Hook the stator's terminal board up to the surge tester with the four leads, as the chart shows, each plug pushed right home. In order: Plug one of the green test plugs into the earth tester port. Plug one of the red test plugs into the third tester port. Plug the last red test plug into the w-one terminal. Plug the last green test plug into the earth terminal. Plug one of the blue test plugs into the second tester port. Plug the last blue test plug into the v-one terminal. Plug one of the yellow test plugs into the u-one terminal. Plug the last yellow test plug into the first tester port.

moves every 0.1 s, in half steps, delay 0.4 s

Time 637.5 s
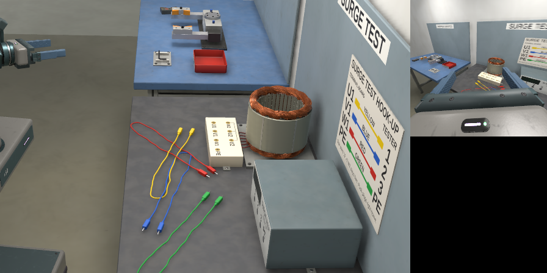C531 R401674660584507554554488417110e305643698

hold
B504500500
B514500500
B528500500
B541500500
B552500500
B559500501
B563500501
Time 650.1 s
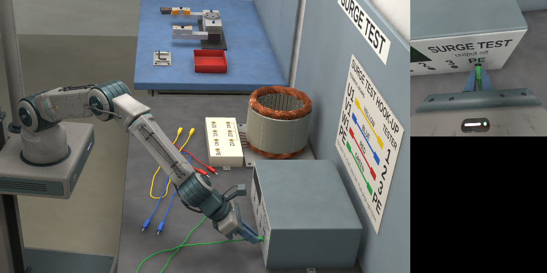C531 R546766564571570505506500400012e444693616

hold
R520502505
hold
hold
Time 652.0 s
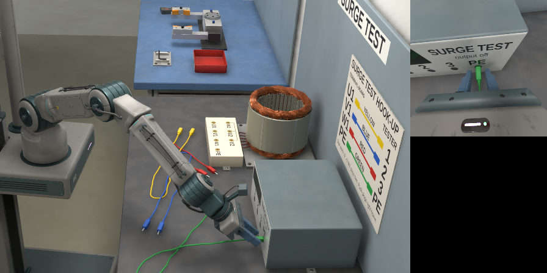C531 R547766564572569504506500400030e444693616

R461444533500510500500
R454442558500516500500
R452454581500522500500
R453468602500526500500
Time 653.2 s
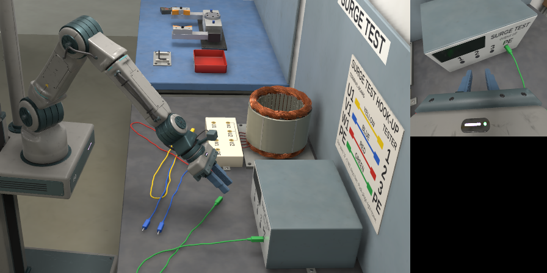C531 R526750603569569480472500404030e419655637

R484502550502512499500e497490519
R477506577502518499500e501484535
R468510606500524500500e508482545
R464514620500528500500e517486549
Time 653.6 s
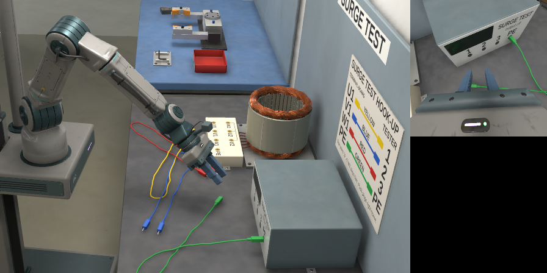C531 R523750612568569475466499406030e414655634

R465520617500530500500e528496548
R469528610501528502500e542508540
R473534598501528502500e552516532
R479538574500524500500e555522520
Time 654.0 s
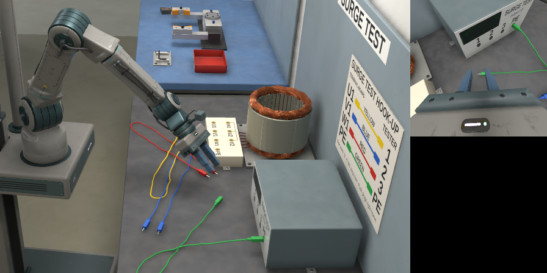C531 R517752632563569465451500413030e416651642

R487536551500518500500
R495526526
R499516511501504502500
R501508502
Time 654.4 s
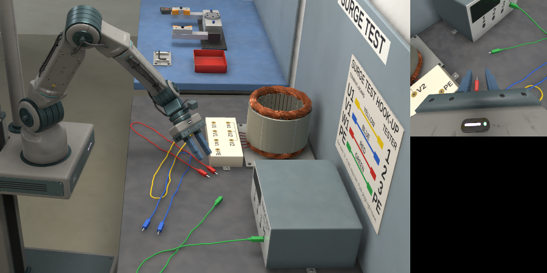C531 R510760654554569452434500425030e426654649

hold
hold
hold
hold
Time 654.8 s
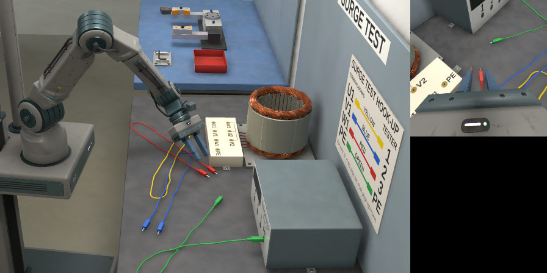C531 R510762656552569450431500428030e431657650

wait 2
R499512498500500500494
R499526498
R501536496
R500536494
R498532494
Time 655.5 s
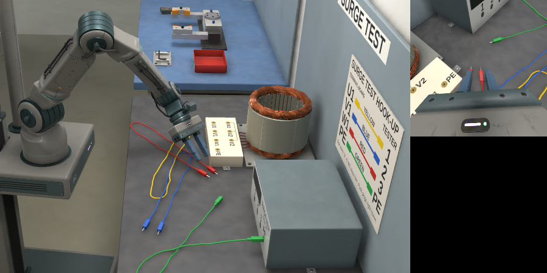C531 R510763656552569451431500427028e431657650

R499524496
R501518496499498498500
R501516496
R499514498
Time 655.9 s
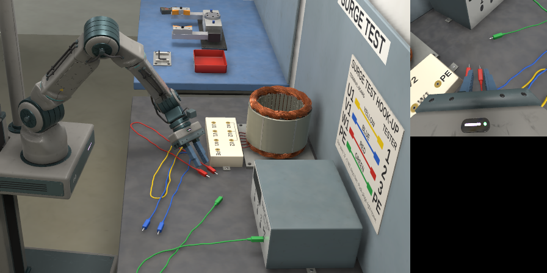C531 R510770655552570451431500427024e436662648

R500512500
R500510500
R500510500
hold
